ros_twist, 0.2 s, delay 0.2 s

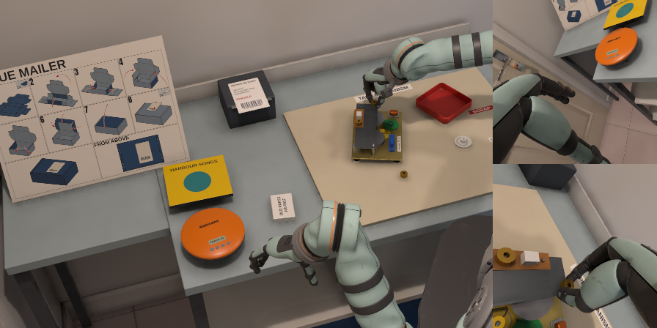R 409 -513 68, -1 -1 -100, 86 -50 0, 3, tips 14 29 104, 13 51 106, 5 37 57. L 391 102 194, 0 0 -100, -100 0 0, 81, tips 13 10 103, 18 -89 104, 3 -89 105. Base. Camera 84 775 1222, 33 -62 -71, -92 -39 -8

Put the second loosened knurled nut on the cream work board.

right_twist: {linear: {x: 0.004, y: -0.013, z: 0.006}, angular: {x: -0.03, y: -0.02, z: 1.43}}
right_gripper: {position: 0.000}
right_thumb: {thumb_x: 0.000, thumb_y: 0.000, thumb_z: 0.000}
right_index: {index_x: 0.000, index_y: 0.000, index_z: 0.000}
right_middle: {middle_x: 0.000, middle_y: 0.000, middle_z: 0.000}
left_twist: {linear: {x: 0.002, y: 0.002, z: -0.001}, angular: {x: 0.00, y: 0.00, z: 0.00}}
left_gripper: {position: 0.081}
left_thumb: {thumb_x: 0.000, thumb_y: 0.000, thumb_z: 0.000}
left_index: {index_x: 0.000, index_y: 0.000, index_z: 0.000}
left_middle: {middle_x: 0.000, middle_y: 0.000, middle_z: 0.000}
cmd_vel: {linear: {x: 0.000, y: 0.000}, angular: {z: 0.00}}
